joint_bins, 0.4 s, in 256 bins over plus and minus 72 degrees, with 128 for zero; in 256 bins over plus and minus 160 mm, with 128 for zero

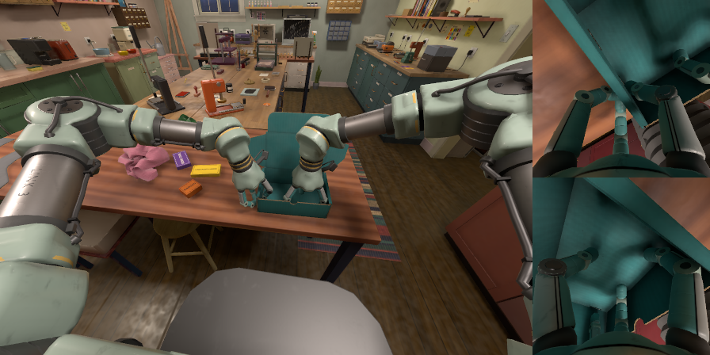R joints 113 13 -125 95 -86 71 46, 493 -52 17, 0 0 -100, -100 -7 1, 73, tips 0 -44 147, 38 22 146, -38 23 146. L joints 103 35 -107 111 -104 74 -35, 472 92 27, 7 -24 -97, 1 -97 24, 7, tips 0 14 145, 0 -7 140, -12 -8 140. Torso joints 289. Base. Camera 104 13 470, 73 11 -68, 14 -99 0

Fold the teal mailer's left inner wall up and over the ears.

128 128 128 128 128 128 128 144 128 129 128 129 127 129 128 128 128 139 116 123 122 130 144 126 93 128 147 133 152 115 136 115 120 133 128 128 128 128
